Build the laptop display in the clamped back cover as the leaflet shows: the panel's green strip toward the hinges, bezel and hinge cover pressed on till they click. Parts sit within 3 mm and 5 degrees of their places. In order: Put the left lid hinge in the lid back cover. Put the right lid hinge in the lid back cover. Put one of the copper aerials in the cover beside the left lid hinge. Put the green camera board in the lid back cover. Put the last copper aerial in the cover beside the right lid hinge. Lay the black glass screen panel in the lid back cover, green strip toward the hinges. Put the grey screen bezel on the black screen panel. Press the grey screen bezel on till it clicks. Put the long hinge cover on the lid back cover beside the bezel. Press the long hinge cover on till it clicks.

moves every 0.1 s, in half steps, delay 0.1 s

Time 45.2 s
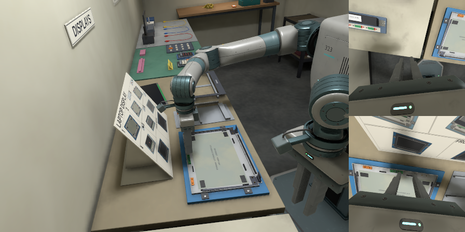C534 R502658429499600500493500600042e533598506 L563624330500600501465499593022e643553297

R486496654499498498500
R486498654
R486498654
R486498654502498499500e530496624
R487498656e535494621
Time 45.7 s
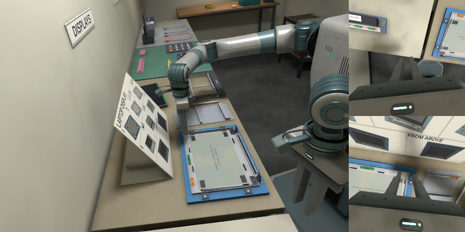C534 R499658457500600499492501600042e536599532 L563624330500600501464499593022e643553297

R487498656502498499500e537488614
R488500653500498500500
R487500652500498500500
R487498641
R489500625
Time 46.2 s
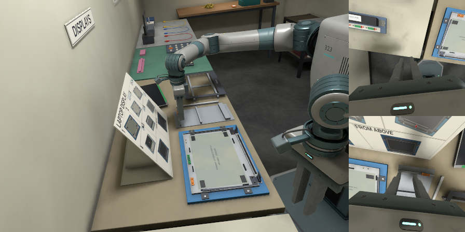C534 R496658486500600500491500600042e543597555 L563624330500600501464499593022e643553297

R492502594502498499500
R496504560
R497504531
hold
R500502506500500500500
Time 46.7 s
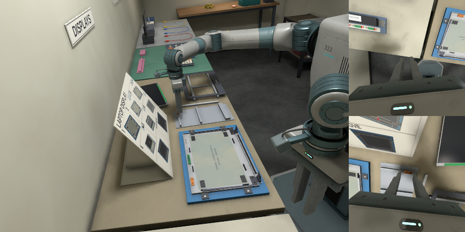C534 R495659500500600500490500599042e549597566 L563624330500600501464499593022e643553297

hold
hold
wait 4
R504496499
hold
hold
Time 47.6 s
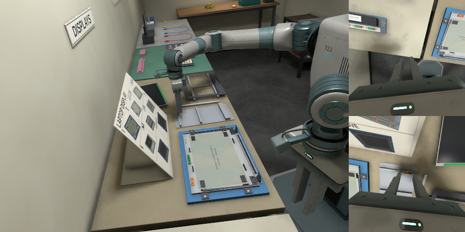C534 R495659501500600500490500599042e549597566 L563624330500600501465499593022e642553297

hold
R502498499
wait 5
R501502502
R501504502
R499510503
R497516503
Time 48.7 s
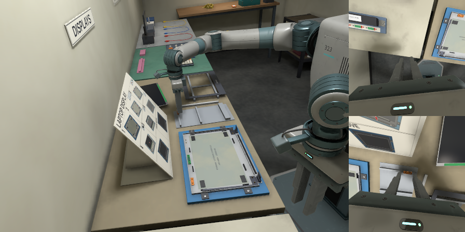C534 R495659501500600500490500599042e549597566 L563624330500600501465499593022e642553297

R497518503
R499520503
R501516502
R503512501
hold
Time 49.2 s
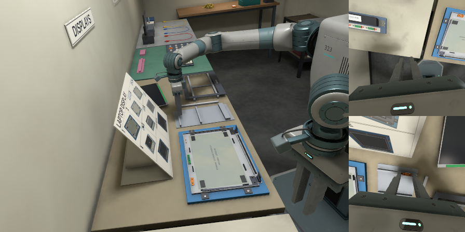C534 R494663501500600500490500599042e549599566 L563624330500600501465499593022e642553297

hold
hold
R502498499500500500486
hold
hold
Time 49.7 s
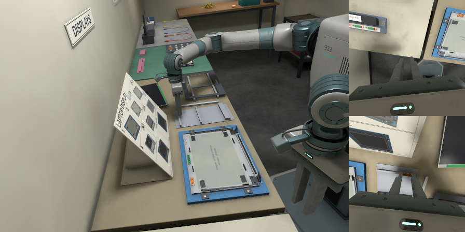C534 R494664501500600500490500599031e550599566 L563624330500600501465499593022e642553297

hold
R502490499
R502474499
R505464481
R510462449e477484464
R514470411500502500500e466488441
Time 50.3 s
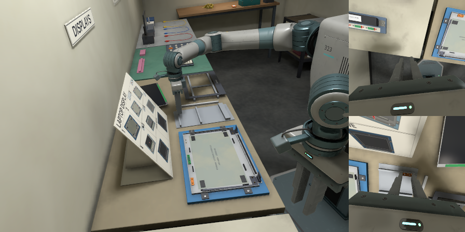C534 R494661500500600500490500599031e549598566 L563624330500600500464500593022e642553297

R517482381
R520490361
R521496354500502500500
R523498351498504501500
R522498351
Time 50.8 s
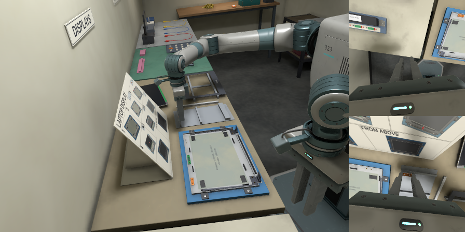C534 R497658477500600500491500600031e542597552 L563624330500600501464500593022e642553297

R523498353498504501500e465504379
R522500360e469500379
R519502376
R516506399
R512508428498502501500
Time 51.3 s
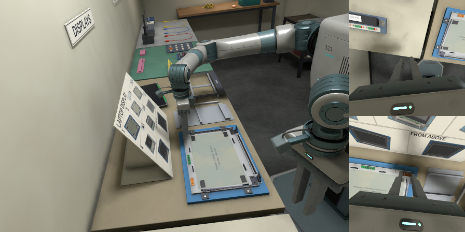C534 R501658451500600500493500600031e535598530 L563624330500600501465499593022e642552297

R509512458
R504514479
R501514493
R501510497
R503506501
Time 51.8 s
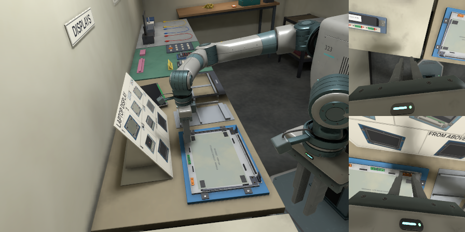C534 R502661443500600500494500600031e534600522 L563624330500600501465499593022e643553297

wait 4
R501498502
hold
R500498504
hold
hold
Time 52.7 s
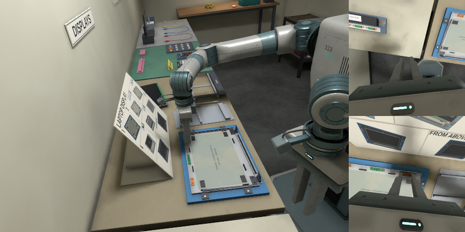C534 R502661443500600499494501600031e534600522 L563624330500600501464499593022e643553297

R501498502
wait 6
R503500503
R503504503
R503506503
R503510503
R503512501
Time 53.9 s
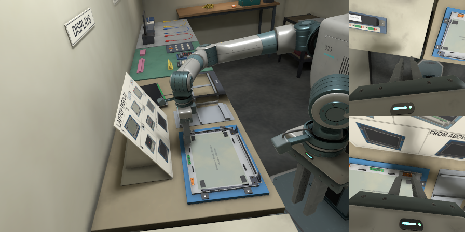C534 R502662443500600499494501600031e534600522 L563624330500600501465499593022e643553297

R503512501
R501508502501500502500
R501504502
hold
hold
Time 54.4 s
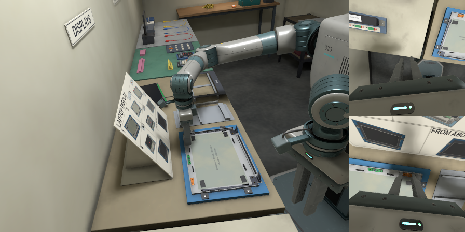C534 R502664443500600500494500600031e535602522 L563624330500600501465499593022e643553297

hold
R501498502500500500510
R501498502500500500506
hold
hold
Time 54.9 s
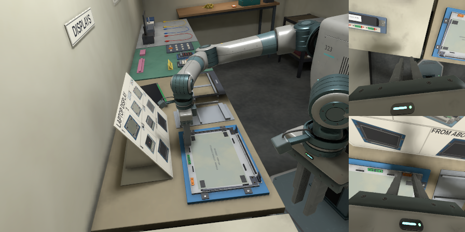C534 R502664443500600500494500600037e534602522 L563624330500600501465499593022e643553297

R503492501
R503478501
R503462501
R501444504
R501436504
R501438504
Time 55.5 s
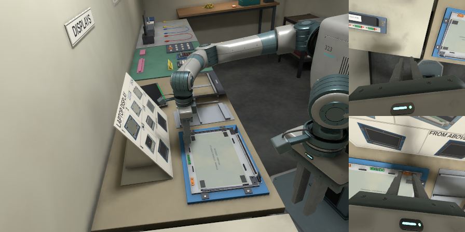C534 R502660443499600500494500600037e534600522 L563624330500600501465499593022e643553297

R503450501
R503468501
R503484501
hold
hold
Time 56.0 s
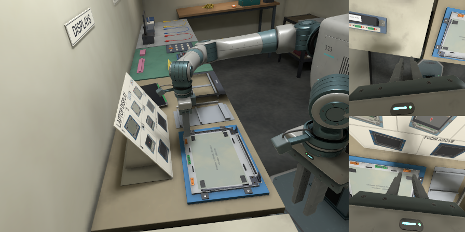C534 R502652443499600500494500600037e534595522 L563624330500600501465499593022e643553297

hold
hold
B502494497
B504483492
B508469486
B511458481
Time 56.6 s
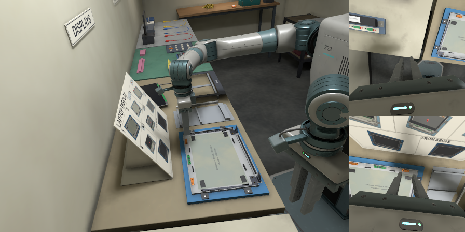C534 R501651446499600501495499600037e533595525 L561624332500600501465499594022e640553300

B513448476
B514441473
B515436471
R504496500500500500500 B516434469
B516434469
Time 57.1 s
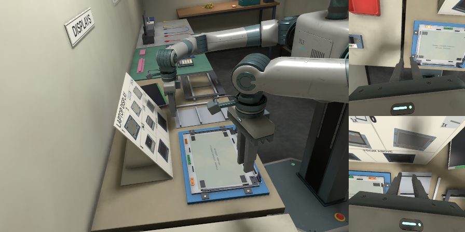C534 R487652486500600500503500600037e526595561 L538624367500600501473499596022e613552327

B515437470
B514443473
B512451477
B510461482
R504496495 B507473487
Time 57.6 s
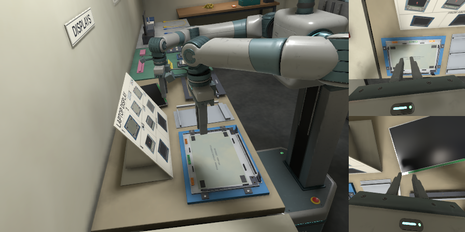C534 R476652533500600500513500599037e522595603 L514623409500600500483500599022e586553361

L504500495500500500500 B504486493
hold
hold
hold
hold
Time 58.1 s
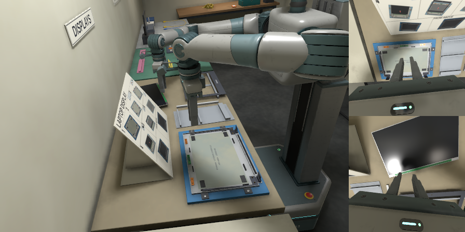C534 R474651543500600500516500599037e522595613 L510624419500600500486500599022e580552370

hold
hold
hold
hold
hold
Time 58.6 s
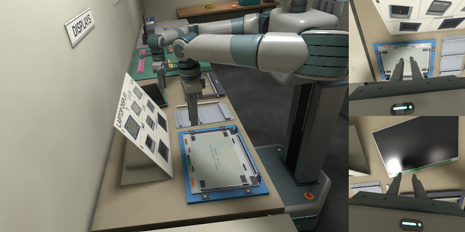C534 R474652543500600500516500599037e522595613 L509624419500600500486500599022e579552370

E510502
E534506
E568512
E602519
E624523
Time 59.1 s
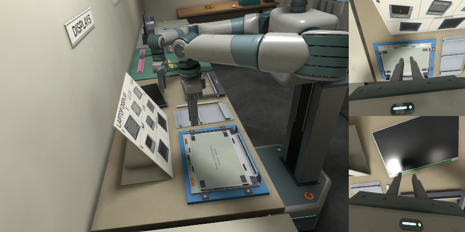C534 R474651543500600500516500599037e522595613 L509624419500600500486500599022e579552370

E630524
E618521
E589516
hold
hold
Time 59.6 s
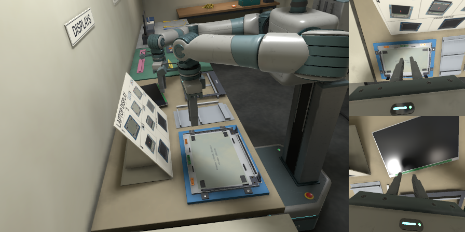C534 R474651543500600500516500599037e522595613 L509624419500600500486500599022e579552370

hold
hold
hold
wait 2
R499498506 L496502520
R494498511500498500500 L490508541500500500540
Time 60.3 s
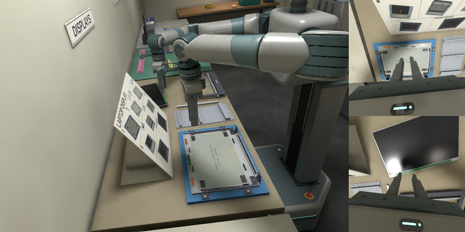C534 R474651543500600500516500599037e522595613 L509624419500600500486500599022e579552370

R486500520498494500500 L476516577502498500540
R478502528498490500540 L466524607502498500540e421486560
R469502541496488499540 L457530630502496500529e405486575
R461502549496484501535 L455532644502496500500e399486588
R456502556496484501500 L454534648e397494596
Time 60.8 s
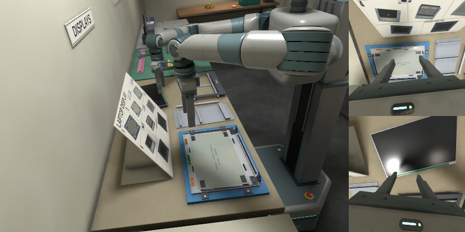C534 R471652546500600500512500599077e522595614 L505627432500600501485499599090e570551377

R453502560496482501500 L454534650504496501500e398498602
R451502562496482501500 L453534650e401504607
R449502561496480501500 L453534650504496503500e406508610
R449504561498480502500 L453536652504496503500e410514614
R449504561498480502500 L453536652e415518619
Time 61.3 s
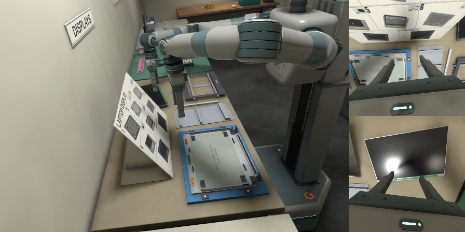C534 R462653557501600496500504600090e524595618 L495634459501600502482498598090e551549396

R451502561498480502500 L452536649504496501500e418526624
R451502561496480501500 L452534649e425528628
R451502562496482499500 L452534649504496501500e431534631
R451502562496482499500 L453534650504496503500e438534634
R454502558498482502500 L454534648504496503500e444542636
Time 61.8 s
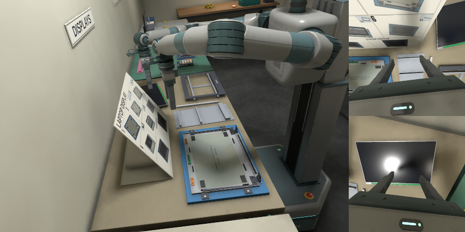C534 R452654569501600494487506599090e524594618 L486641488500600503480497598090e536553419

R457502552498482502500 L452536647e453542640
R463502543498484502500 L449536643504496503500
R470504537498488502500 L442536635505496503500
R478504526 L425536611505496503500
R486506518500494500500 L407538585505494503500
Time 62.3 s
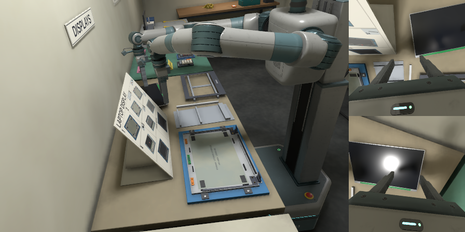C534 R444655579502600492476508597090e522593614 L476648515500600505477495597090e527560445

L399538555
R498504502 L402536531505494503500
R502504500 L428530514
L454522503
R504502499 L478514498
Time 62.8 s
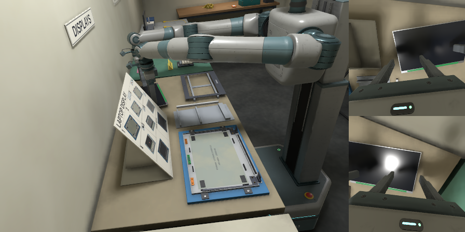C534 R441656581503600492474509596090e521593612 L459655527499600508474492596090e524574467

hold
L499504496
hold
L502500498
hold
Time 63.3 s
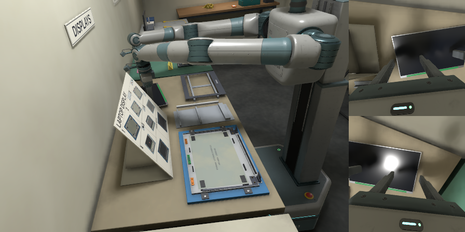C534 R441657581503600492474509596090e522593612 L456657528498600509474491596090e524577469

hold
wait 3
R505496497 L505496497
R507496497 L505496495
hold
hold
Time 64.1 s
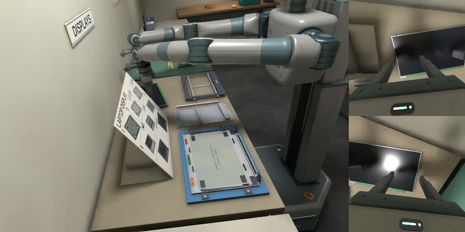C534 R442657581503600492474509596090e522593612 L456657528498600509474491596090e524577469

hold
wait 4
R503502496 L504504499
R503510495 L504510499
R503520495 L504520501
R504526493 L504526501
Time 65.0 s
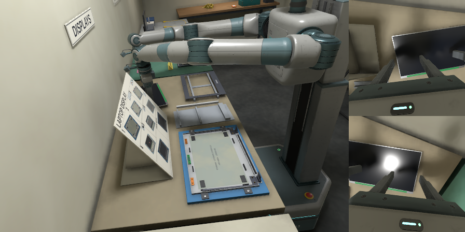C534 R442657581503600492474509596090e522594613 L456658527498600508474491596090e524577469

R504528493 L504528503
R504524493 L504524503
R506516491 L501516506
R506508489 L500508508
R507502487500500502500 L500502510
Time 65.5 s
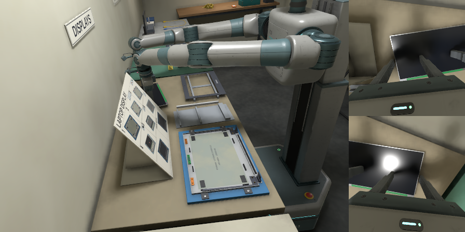C534 R442662579503600492474509596090e522596612 L456663528498600509474491596090e524580470

R506498489 L500498508
R506490491 L501490504
R506480491 L503480505
R508462489 L505464503
R516448489 L514450503
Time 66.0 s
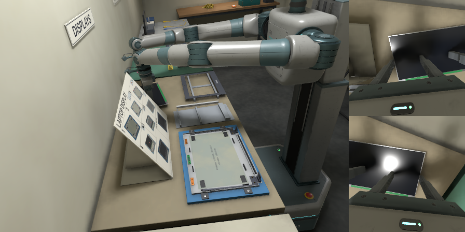C534 R442662579502600492474508596091e522597613 L455662529498600508474492596090e524581472

R539446488 L536446501
R568452487498500500500e521488559 L565450501e501440445
R601462486 L598462499502502500500e503434423
R627470485 L625470499
R646476483 L642476496
